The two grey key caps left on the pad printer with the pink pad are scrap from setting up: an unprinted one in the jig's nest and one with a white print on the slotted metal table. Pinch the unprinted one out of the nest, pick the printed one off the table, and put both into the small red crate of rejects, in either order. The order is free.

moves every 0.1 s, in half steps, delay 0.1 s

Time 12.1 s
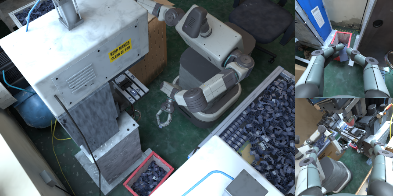C560 R452749533525547416410544498126t500425646i512574647m488574647e472802618 L513898429461555426415509552009t500514644i512493643m488483647e555792416

L502586439508502497500
L497584439509502495500
L493586439512500492500
L489586442513500491500e528556482
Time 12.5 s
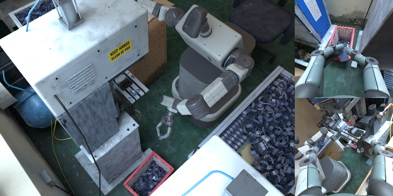C560 R452750533525547416410544498126t500425646i512574647m488574647e472802618 L512917416461560430416508554009t500514644i512493643m488483647e559803412

L489586444513502491500e534564483
L489586444512502492500e532566493
L485584447511500494500e533572500
L487588448510500493500e527580513
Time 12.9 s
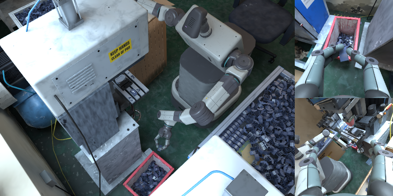C560 R452750533525547416410544498126t500425646i512574647m488574647e472802618 L510937403466568436417509554009t500514644i512493643m488483647e566815409

L490590451510500493500e513576530
L484588458509502495500
L485588460506502496500
L487574470
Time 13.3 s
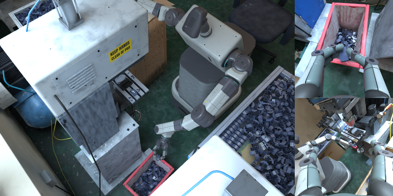C560 R452750533525547416410544498126t500425646i512574647m488574647e472802618 L506961391470575441417511555009t500514644i512493643m488483647e570837418

L490560478502500501500
L492544485502500501500
L495528491t500495498m500510496
L502510496t500498500m500504499
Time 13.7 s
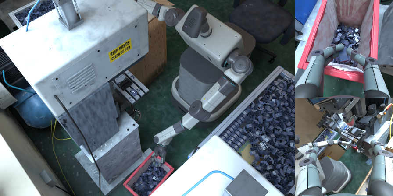C560 R452750533525547416410544498126t500425646i512574647m488574647e472802618 L503974386471576441417510555009t500514644i512493643m488483647e570851435

Lt500501500i500499500m500499500
Lt500501500i500498500m500498500
Lt500502499i500497500m500498500
Lt500502500i500497501m500498500
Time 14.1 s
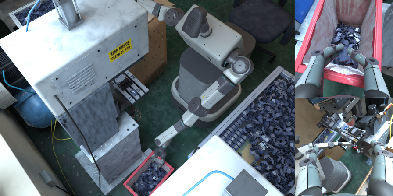C560 R452750533525547416410544498126t500425646i512574647m488574647e472802618 L503976385470576442417510555012t500516645i512492643m488481647e570852438

Lt500504500i500496501m500496500
Li500494501m500498500
Lt500504501i500492502
Li500493502m500501500
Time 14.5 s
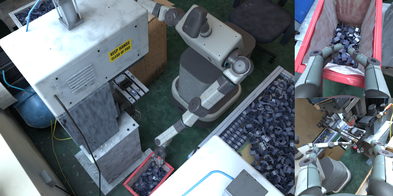C560 R452750533525547416410544498126t500425646i512574647m488574647e472802618 L503976385470576442417510555020t500519645i512487644m488478647e570852438

Li500494502
Lt500501500
Lt500501500
hold
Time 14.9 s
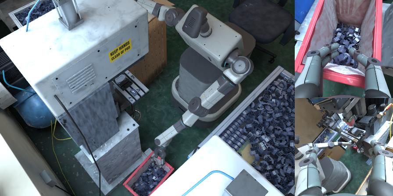C560 R452750533525547416410544498126t500425646i512574647m488574647e472802618 L503976385470576442417510555025t500522646i512480647m488479647e570852438

Li500499500
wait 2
L503478508t500504500i500495500m500496500
L507462514
L509444518500502500500i500496500
L513434524501502498500
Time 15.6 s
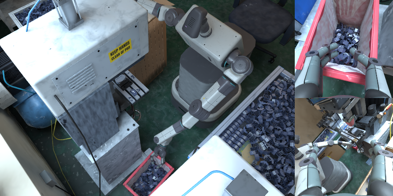C560 R452750533525547415410544498126t500425646i512574647m488574647e472802618 L503972386470575441417510555031t500524646i512476647m488477647e570846429

L512422527501502498500t500501500e508434431
L509410537501504498500e510430436
L506400545500506496500
L502398547500508496500
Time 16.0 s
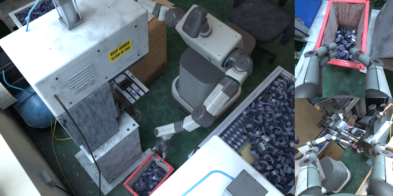C560 R452750533525547415410544498126t500425646i512574647m488574647e471802618 L506956393469576443419510557034t500526646i512475647m488475647e571830412

L501400549500508496500
L499398550501508494500
L497402549501510494500e492430485
L495400553501512494500
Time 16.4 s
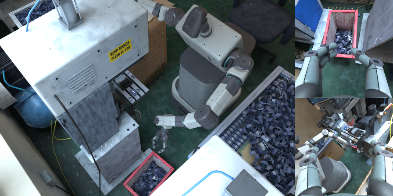C560 R452750533525547416410544498126t500425646i512574647m488574647e471802618 L506934404468577445423513562034t500526646i512475647m488475647e571813403

L495404553499512493500
L495402548498514495500
L494398546500516496500
L494398541500518496500e503428497
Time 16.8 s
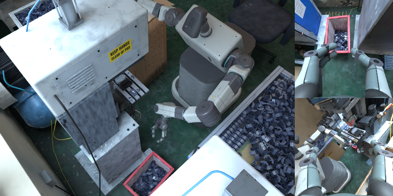C560 R452750533525547416410544498126t500425646i512574647m488574647e471802618 L505909416466578448432517571034t500526646i512475647m488475647e571793400

L492398536500522496500e507424499
L491392529499524497500e520422494
L492390523501526498500e532426493
L492390516500530500500e544426490
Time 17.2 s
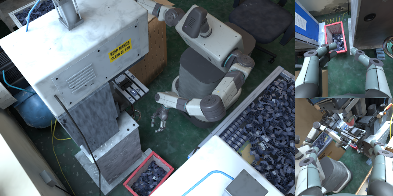C560 R452750533525547416410544498126t500425646i512574647m488574647e471802618 L503887424459579455445519582034t500526646i512475647m488475647e576775399

L493390510500532500500e557432487
L493388506502534501500e568434487
L491390500501536503500e577452481
L492394494501538503500e590480471
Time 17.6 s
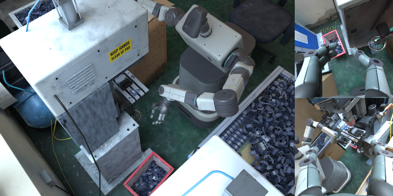C560 R452750533525547415410544498126t500425646i512574647m488574647e471802618 L500863426449579466467518593034t500526646i512475647m488475647e591760395

L491396487503538503500e596508465
L492400485503536503500e589514471
L492404483503536503500
L490406484503538503500
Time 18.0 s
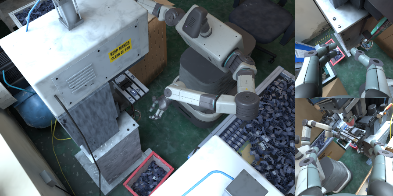C560 R452750533525547416410544498126t500425646i512574647m488574647e471802618 L498843425441578481491517598034t500526646i512475647m488475647e607761390

L489410486503538503500
L488410488503540503500
L488418492502538505500
L486420496502538505500
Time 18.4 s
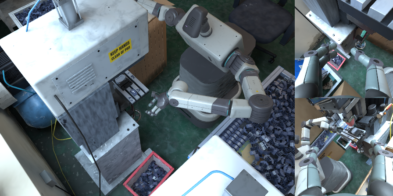C560 R452750533525547416410544498126t500425646i512574647m488574647e471802618 L495821422436577503522515596034t500526646i512475647m488475647e621765387

L484424501502538505500e494520493
L481428507501538507500e483514494
L478438514500538509500e473516496
L476446524499536511500
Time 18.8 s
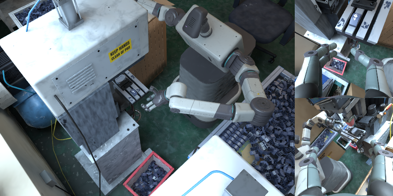C560 R452750533525547416410544498126t500425646i512574647m488574647e471802618 L491807423436574520545515588034t500526646i512475647m488475647e620767386

L475458530499532513500
L476472533497528512500
L481486531498520510500
L485492528498514508500
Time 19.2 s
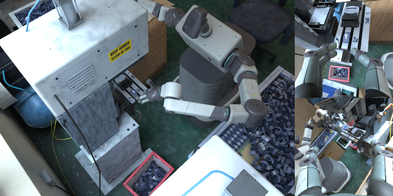C560 R452750533525547416410544498126t500425646i512574647m488574647e471802618 L485798429437570535564520574034t500526646i512475647m488475647e613770386

L491496520498510508500
L498498510
hold
hold
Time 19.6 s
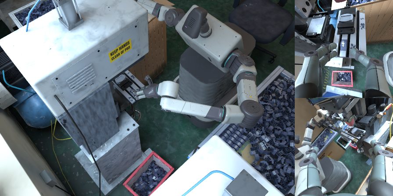C560 R452750533525547416410544498126t500425646i512574647m488574647e471802618 L483797434437567539568524569034t500526646i512475647m488475647e610772386

hold
hold
L493504506499502497500
L482510511498502495500
L475516517496504494500
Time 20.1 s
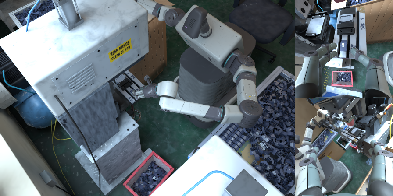C560 R452750533525547416410544498126t500425646i512574647m488574647e471802618 L481798435438568539569523568034t500526646i512475647m488475647e608771386

L474518519496504494500
L479518517497502497500e462496511
L486516511496502498500
L490510507
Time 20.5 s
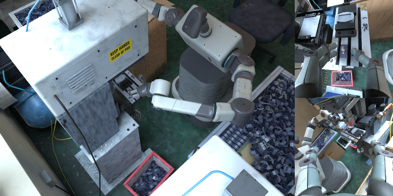C560 R452750533525547416410544498126t500425646i512574647m488574647e471802618 L475803438442572539572523566034t500526646i512475647m488475647e600770389

L496512505501500498500
L499504502
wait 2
Lt500495500i500506500m500506500
Lt500489500i500511500m500512500
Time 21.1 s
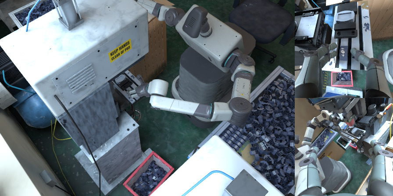C560 R452750533525547416410544498126t500425646i512574647m488574647e471802618 L474804439443572539572521566034t500526645i512475647m488475647e598771389

Lt500488500i500512500m500513500
Lt500496500i500502500m500502499
Lt500496498i500503499m500504498
Lt500493497i500504498m500507497
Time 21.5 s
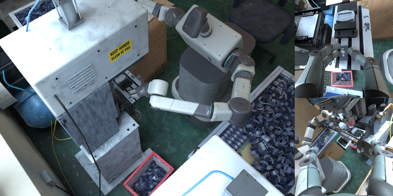C560 R452750533525547416410544498126t500425646i512574647m488574647e471802618 L474805439443572539572522566017t500517646i512484647m488483647e598771389

Lt500490496i500507497m500510497
Lt500492497
L503492499t500491497i500505499m500511497
L504482500t500492497
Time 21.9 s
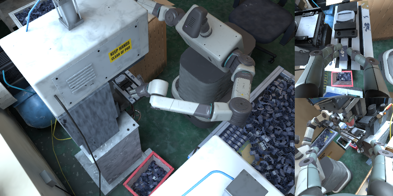C560 R452750533525547416410544498126t500425646i512574647m488574647e471802618 L474805439443572539572522566011t500515645i512490644m488483647e598770389

L508470497
L515460492t500492497m500513496
L521462488
L524470487
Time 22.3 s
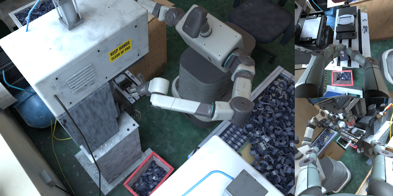C560 R452750533525547416410544498126t500425646i512574647m488574647e471802618 L475799438443572539572522566009t500514644i512492644m488483647e599769389

L518480489
L509490495
hold
hold
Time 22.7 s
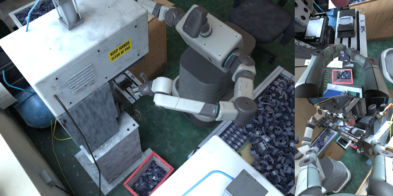C560 R452750533525547416410544498126t500425646i512574647m488574647e471802618 L479795436443572539572522566009t500514644i512492644m488483647e602768388

L510498493498494499500
L518500484499488497500
L524504476501478494500e522486499
L529510467500470491500e526478501
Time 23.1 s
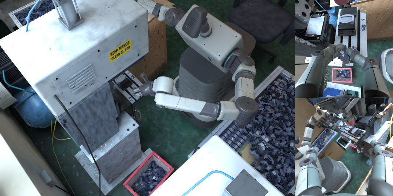C560 R452750533525547416410544498126t500425646i512574647m488574647e471802618 L481796434442573535568521570009t500514644i512492644m488483647e606766388

L532514464501468489500e531480499
L534520465502466490500e530484501
L531528466502464492500
L529532465502462492500
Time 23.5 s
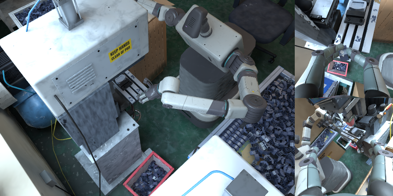C560 R452750533525547416410544498126t500425646i512574647m488574647e471802618 L487801425440577520549516586009t500514644i512492644m488483647e614762388

L528538469501462494500
L526542472503464495500i500501500m500514495
L523550475503464495500
L521556474503462495500
